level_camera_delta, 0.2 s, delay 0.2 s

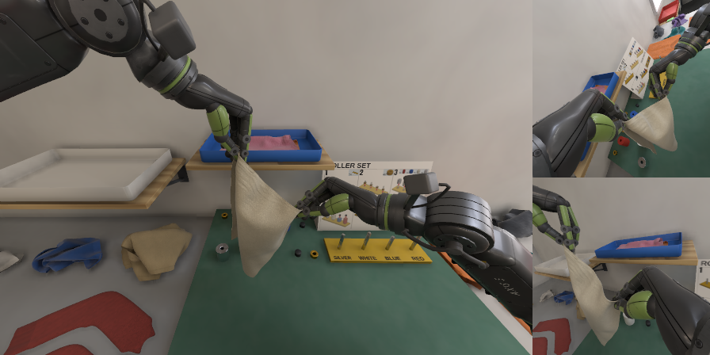R 69 254 282, -82 58 3, -14 -25 96, 0, tips 14 45 124, 22 51 126, 5 51 126, -12 47 122, -28 49 110. L -53 142 301, 7 100 4, -73 8 -68, 0, tips 14 -52 121, 23 -52 126, 3 -48 126, -13 -47 122, -27 -49 109. Base. Head 0 32. Camera 612, 0 52 85, 100 0 0

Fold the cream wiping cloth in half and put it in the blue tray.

R503463509500504479500t507543472i496473486m500485492r500500500l500501500 L479483503503472495500t507468477i494529485m503514492r500499500l500499500 B500500500 E501500
